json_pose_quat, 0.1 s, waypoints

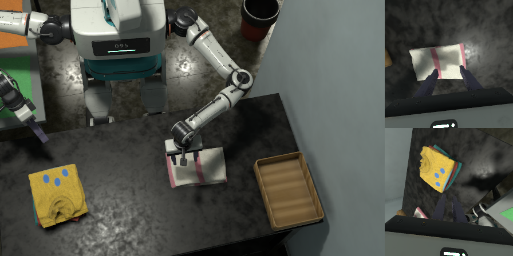R 381 -315 170, 37 35 -86, -76 -42 -50, 20. L 493 203 96, 0 9 -100, 4 -99 -9, 69. Base. Camera 1182 7 1882, -41 12 -90, 13 99 7
{"right": {"position": [0.381, -0.315, 0.170], "rotation": [0.252, -0.838, 0.478, -0.079], "gripper": 0.020}, "left": {"position": [0.493, 0.203, 0.096], "rotation": [0.047, -0.999, -0.021, 0.000], "gripper": 0.069}, "base": [0.000, 0.000, 0.000]}

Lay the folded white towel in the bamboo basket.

{"left": {"position": [0.494, 0.169, 0.068], "rotation": [0.048, -0.999, -0.021, 0.000]}}
